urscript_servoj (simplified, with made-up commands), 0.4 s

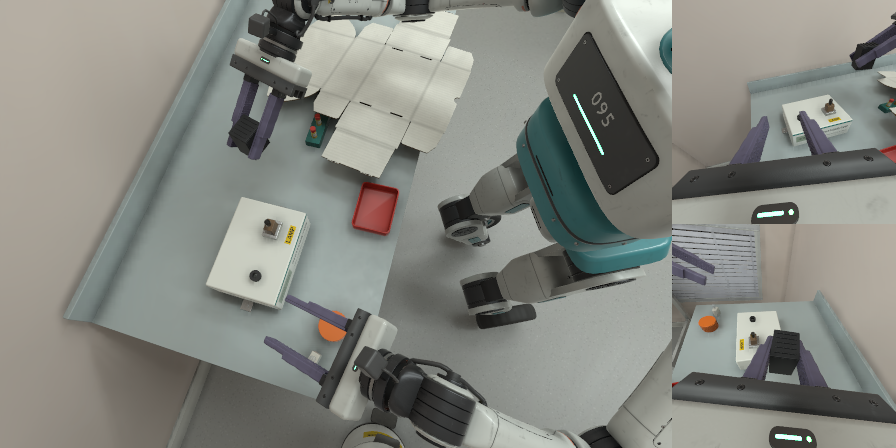R joints 58 36 -34 88 -107 69 -15, 656 -146 1010, 56 58 -59, 72 -69 0, 39. L joints 38 43 -23 107 -117 56 -2, 625 174 999, 72 -55 -43, -59 -81 4, 58. Torso joints 314. Base. Camera 512 245 1586, 1 -34 -94, -98 17 -8
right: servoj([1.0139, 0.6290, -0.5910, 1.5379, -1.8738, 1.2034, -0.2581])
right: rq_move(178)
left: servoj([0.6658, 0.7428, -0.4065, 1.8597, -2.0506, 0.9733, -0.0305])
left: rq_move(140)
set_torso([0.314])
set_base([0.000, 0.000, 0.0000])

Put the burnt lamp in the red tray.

right: servoj([1.0144, 0.6282, -0.5905, 1.5348, -1.8715, 1.2026, -0.2621])
right: rq_move(255)
left: servoj([0.7600, 0.4982, -0.6190, 1.9604, -2.5076, 1.2238, 0.3560])
set_base([0.000, 0.000, -0.0003])
